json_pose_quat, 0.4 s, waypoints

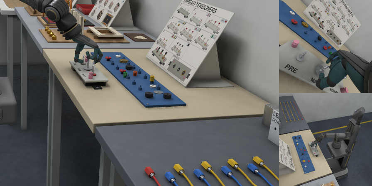R 427 1 46, 3 0 -100, 98 -21 3, 22, tips 14 15 90, 14 63 92, 6 37 57. Base. Camera 35 -1536 470, 34 89 -31, 94 -33 8
{"arm": {"position": [0.427, 0.001, 0.046], "rotation": [0.011, 0.777, 0.630, 0.013], "gripper": 0.022, "thumb": [0.014, 0.015, 0.090], "index": [0.014, 0.063, 0.092], "middle": [0.006, 0.037, 0.057]}, "base": [0.000, 0.000, 0.000]}

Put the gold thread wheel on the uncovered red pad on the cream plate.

{"arm": {"position": [0.482, 0.050, 0.080], "rotation": [0.012, 0.737, 0.676, 0.010], "gripper": 0.029, "thumb": [0.013, 0.010, 0.090], "index": [0.013, 0.068, 0.091], "middle": [0.006, 0.037, 0.062]}}
